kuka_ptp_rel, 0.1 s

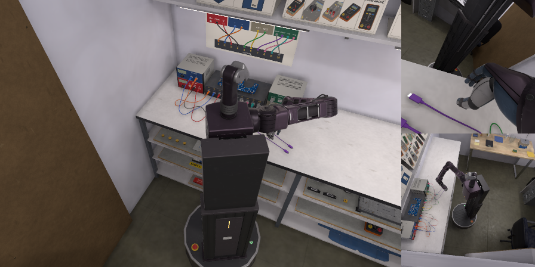R joints 73 79 -109 103 -64 69 65, 274 -319 913, -4 -3 -100, -57 82 0, 37, tips 13 15 105, 17 64 106, 4 64 105, -10 64 102, -23 66 92. Torso joints 768. Base. Camera -712 139 2125, 65 -3 -76, -7 -100 -3

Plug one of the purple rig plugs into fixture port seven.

PTP_REL {A1 -1.20, A2 -0.77, A3 -0.02, A4 -2.64, A5 1.81, A6 0.43, A7 -3.45}
GRIP(33.0)
SET_thumb({thumb_x 0.0, thumb_y 3.6, thumb_z -1.0})
SET_index({index_x 0.0, index_y -1.7, index_z -0.6})
SET_middle({middle_x 0.0, middle_y -0.2, middle_z -1.0})
